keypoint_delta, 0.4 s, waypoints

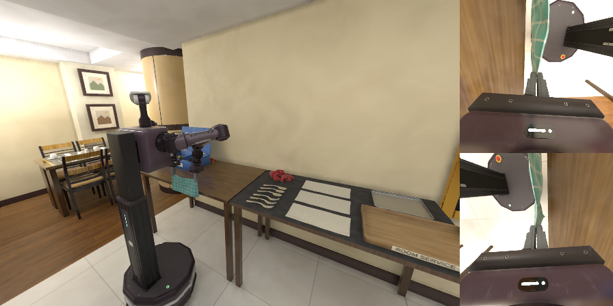R -277 553 1242, -11 99 -10, 55 14 83, 2. L -495 553 1387, -5 99 -13, -55 -13 -83, 2. Base. Camera 656, -1 26 96, 100 3 0

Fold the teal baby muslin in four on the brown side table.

R502501504503501504498500496 L503501504502501504497500497 B500500500
